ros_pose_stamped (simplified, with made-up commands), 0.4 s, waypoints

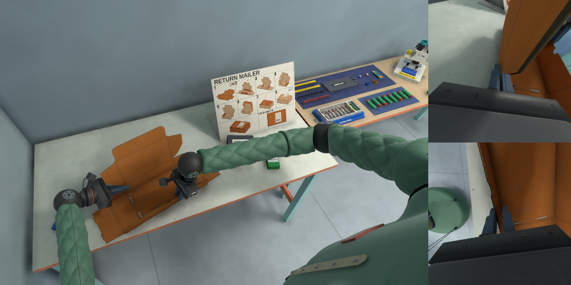R 634 80 57, 10 21 -97, 99 4 11, 13. L 784 242 52, 2 -91 -41, -100 -4 4, 3. Base. Camera 174 268 1007, 50 -37 -78, -55 -83 4
right_pose: {position: {x: 0.6343, y: 0.0804, z: 0.0568}, orientation: {x: -0.682, y: -0.722, z: -0.111, w: 0.038}}
right_gripper: {position: 0.0128}
left_pose: {position: {x: 0.7838, y: 0.2423, z: 0.0520}, orientation: {x: 0.612, y: -0.574, z: 0.381, w: 0.388}}
left_gripper: {position: 0.0026}
base: {forward: 0.0000, left: 0.0000, turn_left: 0.000}

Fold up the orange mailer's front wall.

right_pose: {position: {x: 0.6354, y: 0.0821, z: 0.0548}, orientation: {x: -0.679, y: -0.725, z: -0.111, w: 0.041}}
right_gripper: {position: 0.0478}
left_pose: {position: {x: 0.7838, y: 0.2423, z: 0.0520}, orientation: {x: 0.612, y: -0.575, z: 0.382, w: 0.387}}
left_gripper: {position: 0.0000}
base: {forward: -0.0003, left: -0.0003, turn_left: 0.000}
